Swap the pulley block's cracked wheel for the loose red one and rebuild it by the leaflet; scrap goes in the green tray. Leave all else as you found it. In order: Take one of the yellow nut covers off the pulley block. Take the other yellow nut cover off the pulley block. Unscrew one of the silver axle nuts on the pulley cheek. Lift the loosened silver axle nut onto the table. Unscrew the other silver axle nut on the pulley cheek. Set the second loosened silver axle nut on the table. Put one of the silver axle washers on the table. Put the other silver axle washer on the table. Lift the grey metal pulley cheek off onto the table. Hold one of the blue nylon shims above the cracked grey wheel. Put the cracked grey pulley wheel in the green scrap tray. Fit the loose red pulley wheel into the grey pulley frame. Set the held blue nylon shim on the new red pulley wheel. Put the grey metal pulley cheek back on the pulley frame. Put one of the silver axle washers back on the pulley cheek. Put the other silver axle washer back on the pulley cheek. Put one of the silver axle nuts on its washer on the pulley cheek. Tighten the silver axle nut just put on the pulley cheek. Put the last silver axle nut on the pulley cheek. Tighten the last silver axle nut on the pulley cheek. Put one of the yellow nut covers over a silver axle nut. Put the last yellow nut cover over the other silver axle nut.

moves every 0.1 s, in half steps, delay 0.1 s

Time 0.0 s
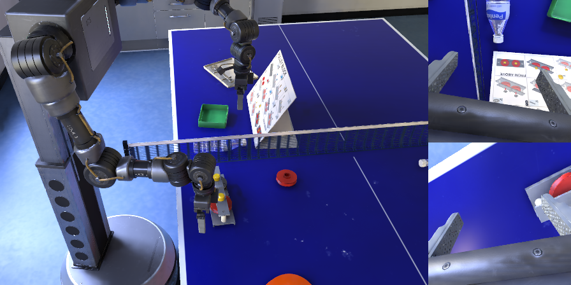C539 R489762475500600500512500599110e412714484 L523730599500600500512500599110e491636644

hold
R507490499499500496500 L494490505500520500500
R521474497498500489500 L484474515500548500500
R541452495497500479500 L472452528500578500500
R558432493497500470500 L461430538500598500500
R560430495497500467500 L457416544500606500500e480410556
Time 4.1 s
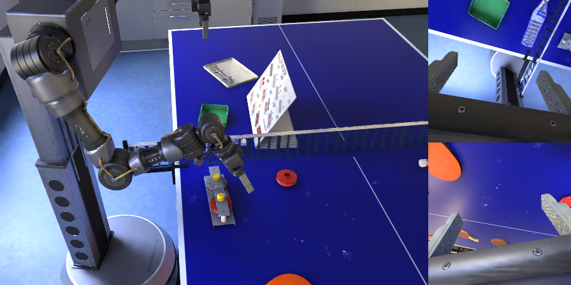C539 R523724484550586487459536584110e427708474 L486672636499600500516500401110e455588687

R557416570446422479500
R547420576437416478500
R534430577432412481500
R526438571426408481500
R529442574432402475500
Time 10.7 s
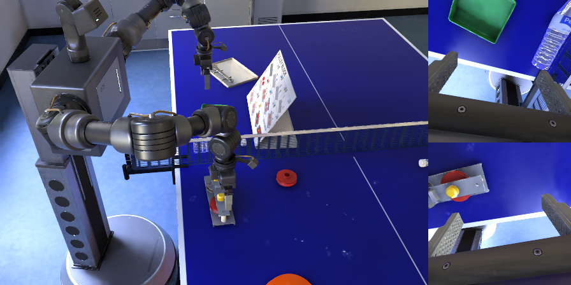C539 R505742479500600500516500401110e462652440 L486730636499600500516500401110e455646686

R499520501e499524499 L500520500e497524500
R497510500 L499510499e499512501
R500504500
hold
R500502500
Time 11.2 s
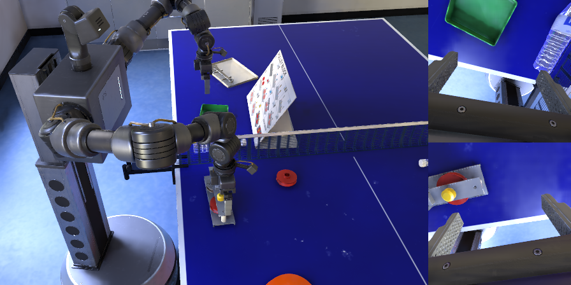C539 R505746479500600500516500401110e462657440 L486734636500600500516500401110e455651686

hold
hold
R499500517500500500460
R498500537500500500460
R498500561500500500460
R500498578500500500460
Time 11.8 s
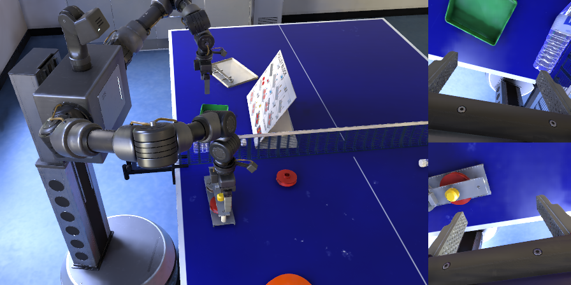C539 R505746483500600500516500401083e465657444 L486734636499600500516500401110e455651686

R500502589500500500464
R498506591
R499518576
R500528554 L500500500
R500528527e512512522
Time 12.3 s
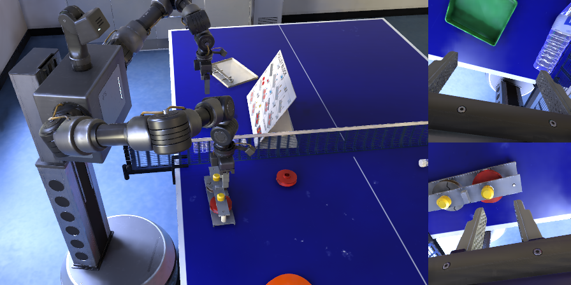C539 R505748504500600499516499401040e472660458 L486735636499600500516500401110e455651686

R500518508
R499508499501500499500
hold
hold
hold
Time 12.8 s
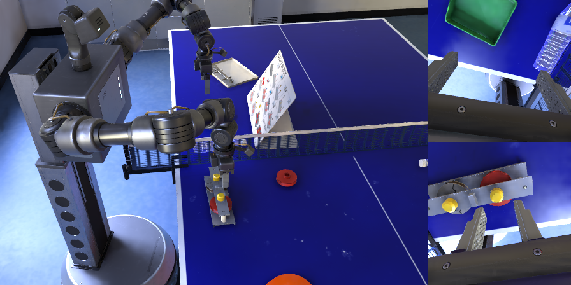C539 R505752506500600500516500401040e472661459 L486735636499600500516500401110e455651686

R499514501
R494530505
R488554508
R485566508500502500500
R488562505
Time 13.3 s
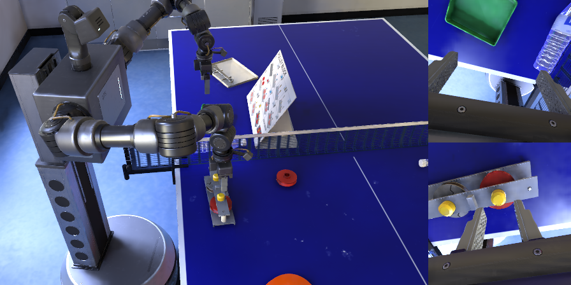C539 R503761507500600500515500401040e474667459 L486735636499600500516500401110e455651686

R494548503
R499542501
R499540501
R500532500
R500520500
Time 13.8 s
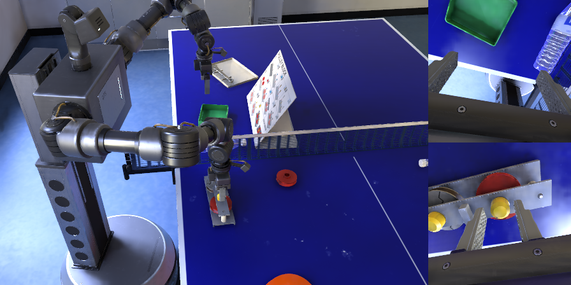C539 R502772508500600500515500401040e476675460 L486735636499600500516500401110e455651686

R500510500
R500504500
hold
hold
R500500500500500500478
hold
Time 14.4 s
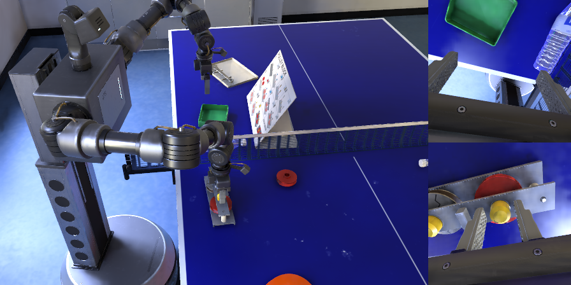C539 R503774508500600500515500401040e476676460 L486735636499600500516500401110e455651686

hold
hold
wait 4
R500492500
R500482500
R500472500
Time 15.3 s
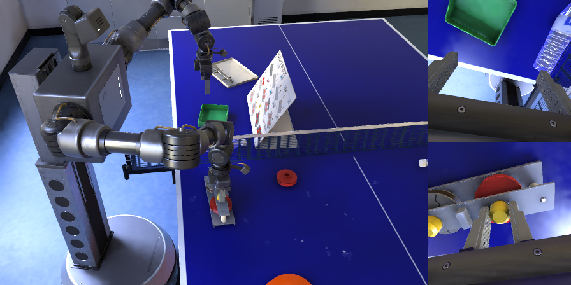C539 R503773508500600500515500401026e476676460 L486735636499600500516500401110e455651686

R499474499
R499484499
hold
hold
R500490500
R497480497
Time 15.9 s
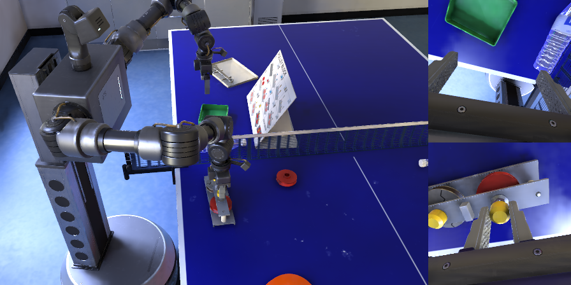C539 R503769508500600500515500401026e475672460 L486735636499600500516500401110e455651686

R487470482
R474472465
R460488444e475482442
R453512432
R451538431
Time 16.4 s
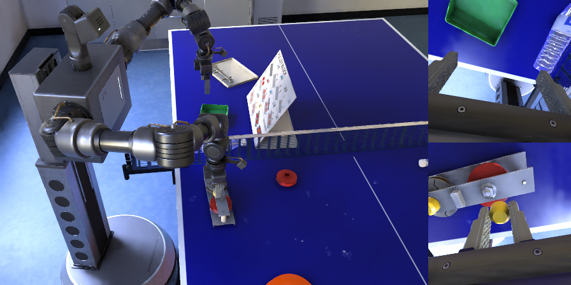C539 R497764500501600500515500401026e470669449 L486735636499600500516500401110e455651686

R456556440
R466572453
R475580463
R483578478
R492570488
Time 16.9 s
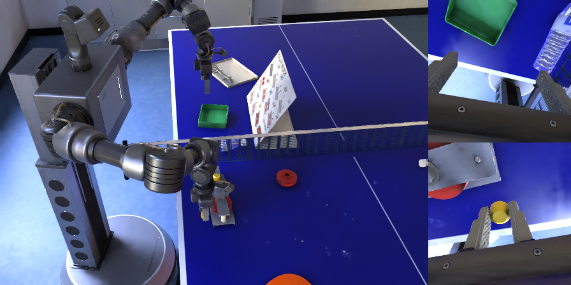C539 R488780487500600500515500401026e466681439 L486735636499600500516500401110e455651686

R496550496
R499532499e504518504
R500514500
R501506501500500500514
hold
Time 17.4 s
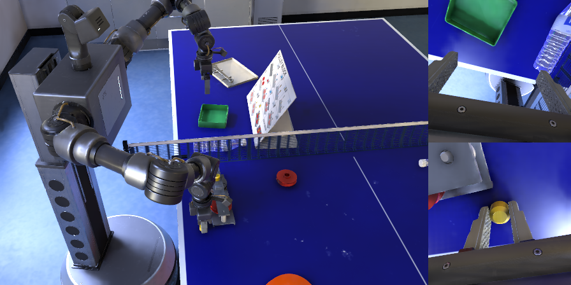C539 R487790486500600500515500401026e467686439 L486735636499600500516500401110e455651686

hold
hold
hold
hold
R500492500
R500484500
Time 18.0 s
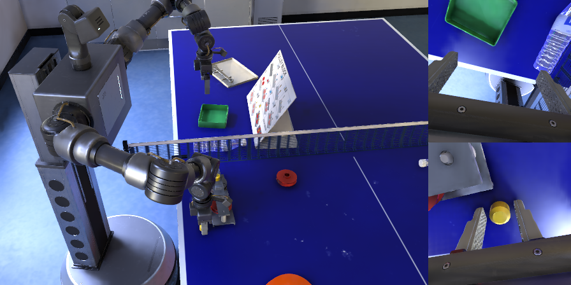C539 R487790486500600500515500401040e467686439 L486735636499600500516500401110e455651686

R500470500
R499456501
R502436511
R506420527
R513420553
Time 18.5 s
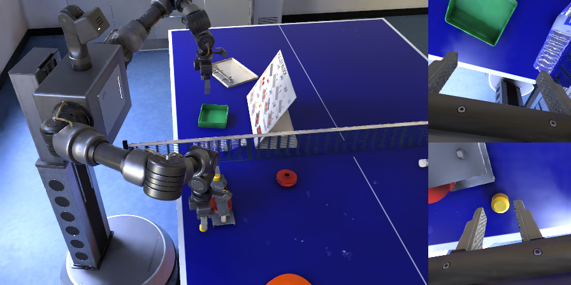C539 R487781487500600500515500401040e466680439 L486735636499600500516500401110e455651686

R516432572e524450559
R521448586e530462575
R523458595e531470585
R523470600
R523480600
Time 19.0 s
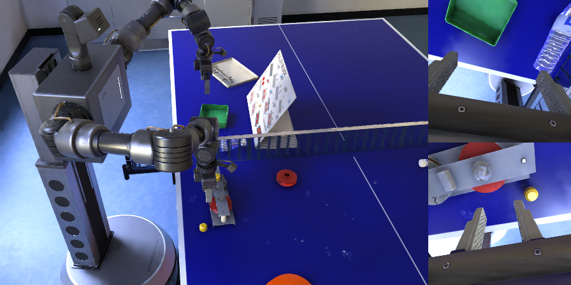C539 R492764507500600500515500401040e474668458 L486735636499600500516500401110e455651686

R523492600
R523500600
R520514585
R515524562
R508524533
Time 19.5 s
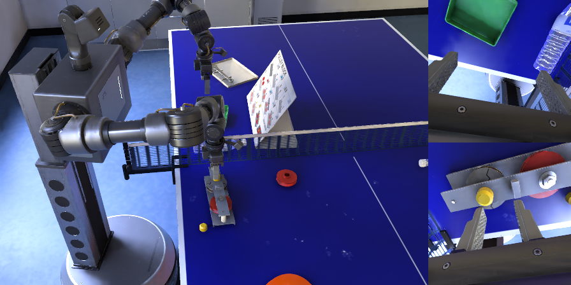C539 R498764531499600500515500401040e479671480 L486735637499600500516500401110e455651686

R504516510
R501508499
hold
hold
hold
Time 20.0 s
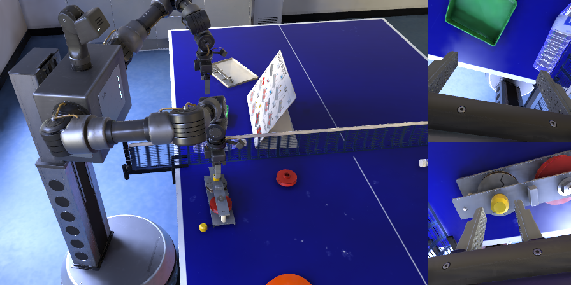C539 R499767533500600500515500401040e479673481 L486735636499600500516500401110e455651686

R497516500
R497532500
R497536500
R500524500
R500512500
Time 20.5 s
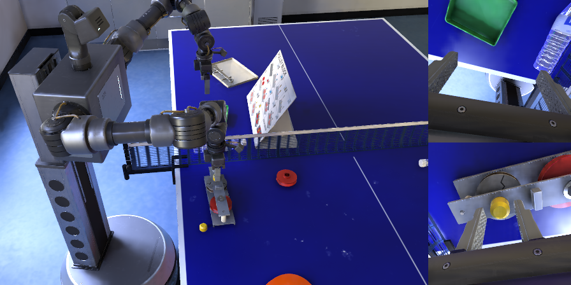C539 R498773533500600500515500401040e480677482 L486735636499600500516500401110e455651686

R500504500
hold
R500500500500498500478
hold
hold
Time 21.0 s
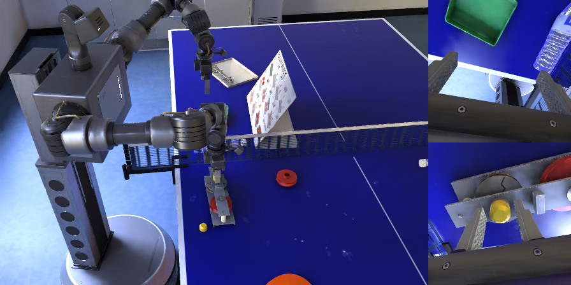C539 R498774533500600500516500401037e480678482 L486735636499600500516500401110e455651686

hold
hold
hold
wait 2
R500492500
R500482500
